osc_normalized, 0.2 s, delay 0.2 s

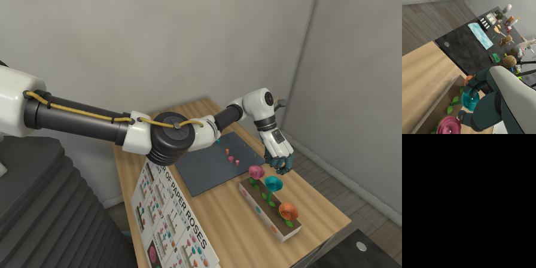R 210 -771 199, -3 6 -100, -75 -66 -1, 33, tips 14 23 124, 24 71 125, 6 71 125, -10 40 66, -21 39 59. Base. Camera -237 -586 697, 77 10 -63, 9 -99 -5

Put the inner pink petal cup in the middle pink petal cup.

[0.139, 0.036, -0.061, 0.035, -0.008, 0.332, 0.29, 0.000, 0.000, 0.000, 0.000, 0.000, 0.000, 0.000, 0.000, 0.000, 0.000, 0.000, 0.000, 0.000, 0.000, 0.000, 0.000, 0.000, 0.000]
